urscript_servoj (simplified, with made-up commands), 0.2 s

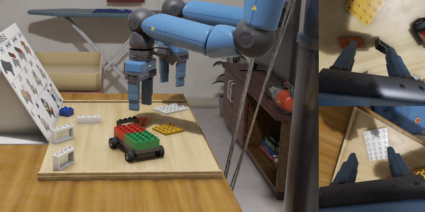R joints 1 -26 124 0 -98 -38, 273 -219 104, 0 0 -100, -60 80 0, 62. L joints -37 3 95 -1 -98 6, 382 -6 88, 0 1 -100, 51 86 1, 63. Torso joints 799. Base. Camera 450 1410 482, -8 -96 -27, -100 8 2
right: servoj([0.0162, -0.4538, 2.1616, -0.0028, -1.7121, -0.6632])
right: rq_move(86)
left: servoj([-0.6399, 0.0534, 1.6608, -0.0099, -1.7186, 0.1073])
left: rq_move(85)
set_torso([0.799])
set_base([0.000, 0.000, 0.0000])

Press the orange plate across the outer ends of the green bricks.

right: servoj([0.0146, -0.4534, 2.1607, -0.0026, -1.7116, -0.6616])
left: servoj([-0.7202, 0.1128, 1.5504, 0.0005, -1.6668, 0.3723])
